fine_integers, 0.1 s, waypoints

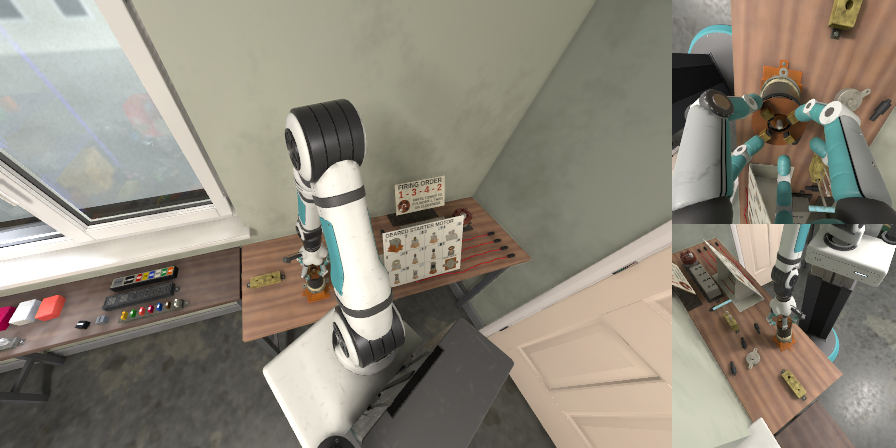R 397 -92 209, 1 -1 -100, 34 -94 2, 76, tips 0 -53 147, 34 -11 148, 25 34 146, -25 35 147, -33 -11 147. Base. Camera 1 136 1008, 49 -42 -76, -65 -76 0
39693,-9245,20944,30814,5369,151,7633,0,-5311,14698,3371,-1142,14752,2535,3410,14623,-2505,3483,14672,-3294,-1067,14739,0,0,0

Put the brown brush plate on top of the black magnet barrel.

39711,-9235,20370,30826,5366,-4,7643,0,-5331,14699,1910,-1015,14253,2462,3443,14669,-2509,3504,14670,-1883,-928,14242,-8,-52,0
